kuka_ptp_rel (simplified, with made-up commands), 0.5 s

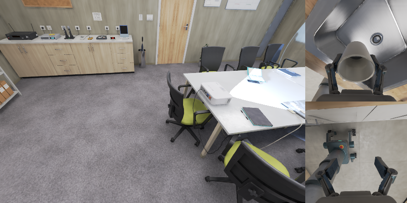R joints -24 2 -2 133 1 -108 3, 221 -228 127, 1 0 -100, 0 -100 0, 96. L joints 42 -16 14 76 -24 -115 38, 563 184 261, -1 0 -100, 74 -67 -1, 72. Torso joints 491. Base. Camera -969 3687 882, -76 15 -64, 16 99 3

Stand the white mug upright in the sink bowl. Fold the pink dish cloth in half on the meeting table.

L: PTP_REL {A1 -3.45, A2 0.03, A3 1.18, A4 -6.04, A5 0.73, A6 9.33, A7 3.25}
L: GRIP(58.0)
